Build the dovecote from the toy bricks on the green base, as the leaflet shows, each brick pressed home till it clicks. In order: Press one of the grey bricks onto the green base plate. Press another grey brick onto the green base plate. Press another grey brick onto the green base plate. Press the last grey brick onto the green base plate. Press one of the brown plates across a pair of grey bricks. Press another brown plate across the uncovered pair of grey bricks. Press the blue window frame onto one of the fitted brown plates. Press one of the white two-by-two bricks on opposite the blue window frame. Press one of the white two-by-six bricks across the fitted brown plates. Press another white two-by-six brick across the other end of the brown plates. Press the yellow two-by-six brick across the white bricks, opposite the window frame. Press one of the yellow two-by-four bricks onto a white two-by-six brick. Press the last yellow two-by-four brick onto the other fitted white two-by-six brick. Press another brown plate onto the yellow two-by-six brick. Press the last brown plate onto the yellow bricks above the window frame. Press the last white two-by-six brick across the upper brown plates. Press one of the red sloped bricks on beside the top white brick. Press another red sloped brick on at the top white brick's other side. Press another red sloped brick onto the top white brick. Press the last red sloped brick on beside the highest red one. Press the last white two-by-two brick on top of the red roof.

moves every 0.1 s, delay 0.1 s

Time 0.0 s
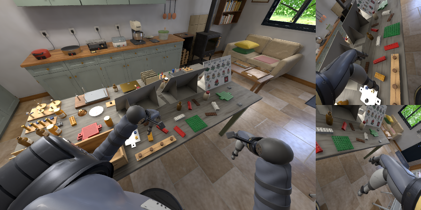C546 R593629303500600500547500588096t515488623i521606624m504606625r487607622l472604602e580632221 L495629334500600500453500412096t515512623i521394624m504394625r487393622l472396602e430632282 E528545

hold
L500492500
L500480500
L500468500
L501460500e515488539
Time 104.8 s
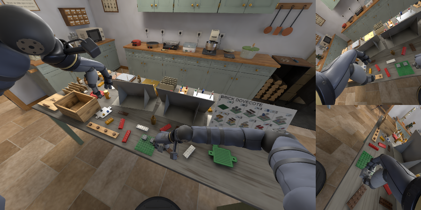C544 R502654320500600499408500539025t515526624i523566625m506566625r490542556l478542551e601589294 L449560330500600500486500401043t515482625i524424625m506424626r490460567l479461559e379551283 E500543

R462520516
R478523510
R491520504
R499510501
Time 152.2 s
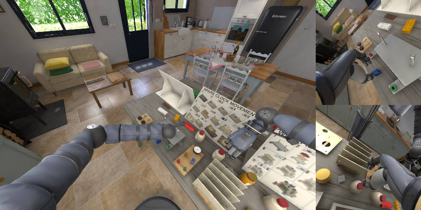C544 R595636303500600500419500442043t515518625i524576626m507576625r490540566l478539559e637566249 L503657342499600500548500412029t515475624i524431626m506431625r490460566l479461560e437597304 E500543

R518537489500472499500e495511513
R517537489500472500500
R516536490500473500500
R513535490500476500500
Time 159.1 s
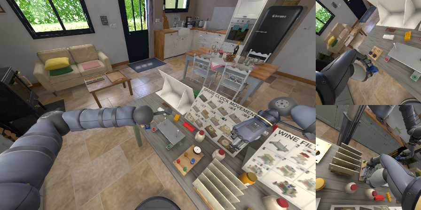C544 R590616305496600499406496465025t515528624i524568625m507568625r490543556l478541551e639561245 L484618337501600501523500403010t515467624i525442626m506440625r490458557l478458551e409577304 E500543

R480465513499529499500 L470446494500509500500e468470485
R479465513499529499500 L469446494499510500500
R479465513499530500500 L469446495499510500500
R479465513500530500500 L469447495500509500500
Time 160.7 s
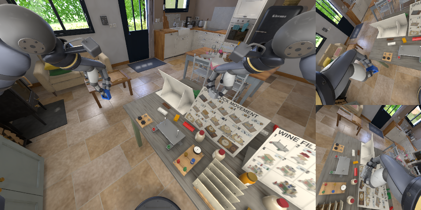C544 R553560329500600500482500598025t515528624i524568625m507568625r490543556l478541551e624549281 L449559330500600500487500401010t515467624i524442626m506440625r490458556l478458551e379550283 E500543

L502500499
hold
hold
hold
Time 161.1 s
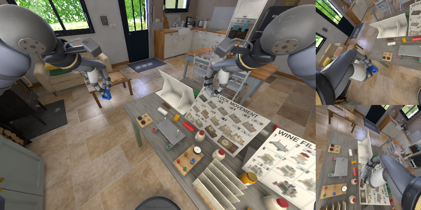C544 R552560330500600500486500599025t515528624i524568625m507568625r490543556l478541551e623549282 L449559330500600500487500401010t515467624i524442626m506440625r490458556l478458551e379550283 E500543

hold
R499501500 L498500500
L499500500
R500500499
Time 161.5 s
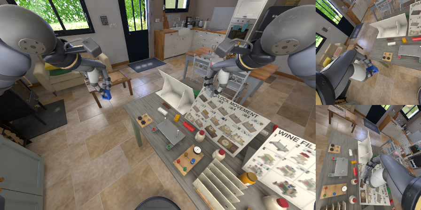C544 R552560330500600500486500599025t515528624i524568625m507568625r490543556l478541551e623549282 L449559330500600500487500401010t515467624i524442626m506440625r490458556l478458551e379550283 E500543

hold
hold
R500500500 L500500500 B500500501
B500500506
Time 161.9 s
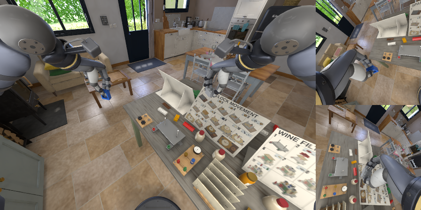C544 R551560330500600500486500599025t515528624i524568625m507568625r490543556l478541551e623549282 L449560331500600500487500401010t515467624i524442626m506440625r490458556l478458551e379550283 E500543

B500500516
B500500529
R498500500 B500500540
L497500500 B500500550
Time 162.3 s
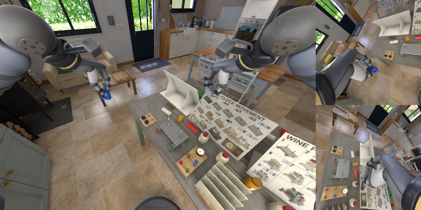C544 R551560330499600500486500599025t515528624i524568625m507568625r490543556l478541551e623549282 L449559331500600500487500401010t515467624i524442626m506440625r490458556l478458551e379550283 E500543

B500500559
R499499500 B500500566
R499499500 L499500499 B500500572
B500500576
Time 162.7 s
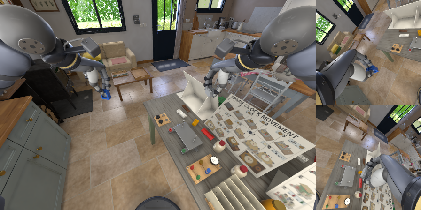C544 R551560330500600500486500599025t515528624i524568625m507568625r490543556l478541551e625549279 L449559331500600500487500401010t515467624i524442626m506440625r490458556l478458551e381550286 E500543

R499500499 B500500579
B500500579
B500500578
B500500576
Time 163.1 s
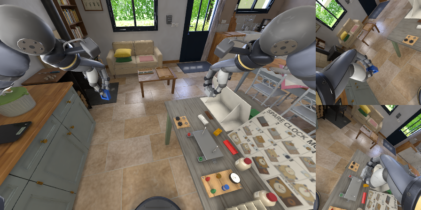C544 R551560330500600500486500599025t515528624i524568625m507568625r490543556l478541551e623549282 L449560331500600500487500401010t515467624i524442626m506440625r490458556l478458551e379550282 E500543

B500500571
B500500565
B500500557
B500500548
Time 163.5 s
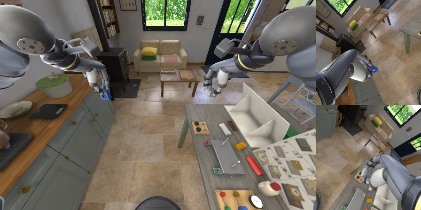C544 R551560330500600500486500599025t515528624i524568625m507568625r490543556l478541551e623549282 L449560331500600500487500401010t515467624i524442626m506440625r490458556l478458551e379550282 E500543

B500500537
L502499500 B500500526
R502500499 B500500515
R503500499 L503500500
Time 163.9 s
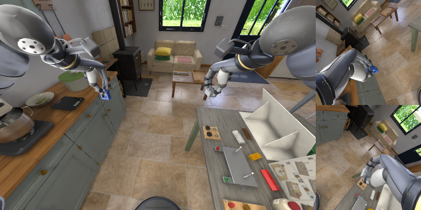C544 R551560330500600500486500599025t515528624i524568625m507568625r490543556l478541551e623549282 L449559331500600500487501401010t515467624i524442626m506440625r490458556l478458551e379550283 E500543

L502500500t504480493i497513495r500499499
R501500500
hold
hold
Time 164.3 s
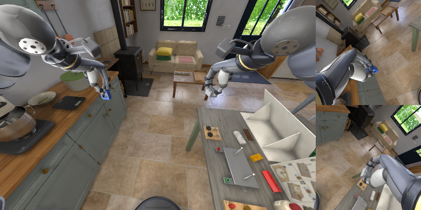C544 R552560330500600500486500599025t515528624i524568625m507568625r490543556l478541551e623549282 L449559331500600500487500401010t515467624i524442626m506441625r490457556l478458551e379550283 E500543

hold
B502500500
B507500500
B513500500
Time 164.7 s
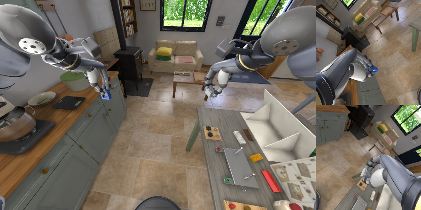C543 R552560330500600500486500599025t515528624i524568625m507568625r490543556l478541551e623549283 L449559331500600501487501401010t515467624i524442626m506441625r490457556l478458551e379550284 E500543

B519500500
B525500501
B530500501
B535500500
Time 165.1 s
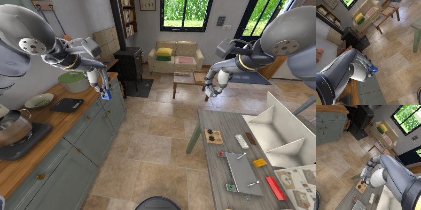C544 R552560330500600500486500599025t515528624i524568625m507568625r490543556l478541551e623549282 L449559331500600501487501401010t515467624i524442626m506441625r490457556l478458551e379550283 E500543

B540500500
B545500500
B550500500
B554500500
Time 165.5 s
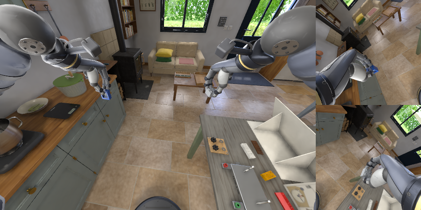C543 R552560330500600500486500599025t515528624i524568625m507568625r490543556l478541551e623549280 L449559331500600501487501401010t515467624i524442626m506441625r490457556l478458551e379550281 E500543

B558500500
B561500500
B564500500
Lt502480493 B567500500
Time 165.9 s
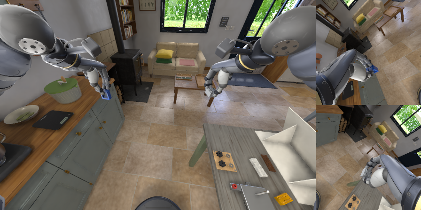C544 R552560330500600500486500599025t515528624i524568625m507568625r490543556l478541551e623549282 L449559331500600501487501401010t515467624i524442626m506441625r490457556l478458551e379550283 E500543

B570500500
B572500500
B573500500
B574500500
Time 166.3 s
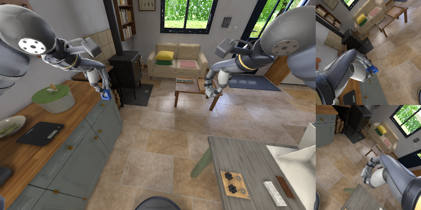C544 R552560330500600500486500599025t515528624i524568625m507568625r490543556l478541551e623549282 L449559331500600500487500401010t515467624i524442626m506441625r490457556l478458551e379550283 E500543

B575500501
B575500501
B575500500
B574500500
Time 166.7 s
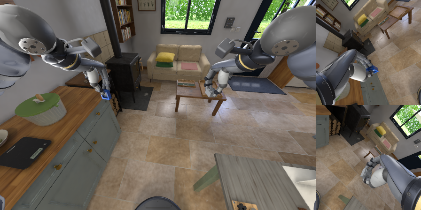C544 R552560330500600500486500599025t515528624i524568625m507568625r490543556l478541551e623549278 L449559331500600500487500401010t515467624i524442626m506441625r490457556l478458551e379550279 E500543

B573500500
B571500500
B569500500
B567500500
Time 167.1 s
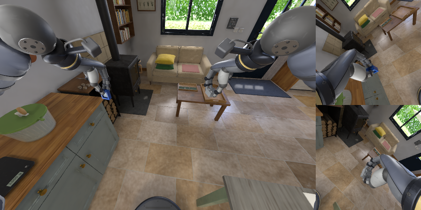C544 R552560330500600500486500599025t515528624i524568625m507568625r490543556l478541551e623549282 L449559331500600500487500401010t515467624i524442626m506441625r490457556l478458551e379550283 E500543

B564500500
B561500500
B557500500
B553500500
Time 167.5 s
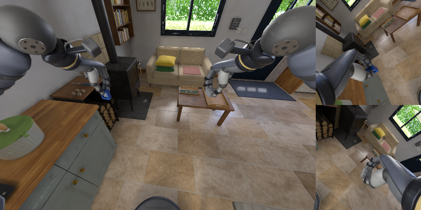C544 R552560330500600500486500599025t515528624i524568625m507568625r490543556l478541551e623549278 L449560331500600500487500401010t515467624i524442626m506441625r490457556l478458551e379550279 E500543

B549500500
B544500500
B539500500
B534500501
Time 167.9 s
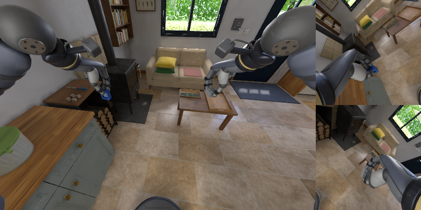C544 R552560330500600500486500599025t515528624i524568625m507568625r490543556l478541551e623549281 L449560331500600500487500401010t515467624i524442626m506441625r490457556l478458551e379550282 E500543

B529500501
B524500500
B518500500
B512500500
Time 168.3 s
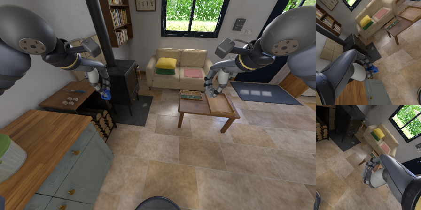C544 R552560330500600500486500599025t515528624i524568625m507568625r490543556l478541551e623549281 L449560331500600500487500401010t515467624i524442626m506441625r490457556l478458551e379550282 E500543

B507500500
B503500498
B504500494
B509500488
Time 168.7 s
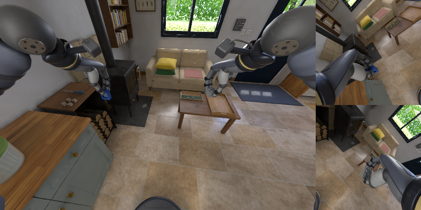C543 R552560330500600500486500599025t515528624i524568625m507568625r490543556l478541551e623549282 L449559331500600501487501401010t515467624i524442626m506441625r490457556l478458551e379550283 E500543

B515500482
B520500475
B524500469
R502501501 B529499463
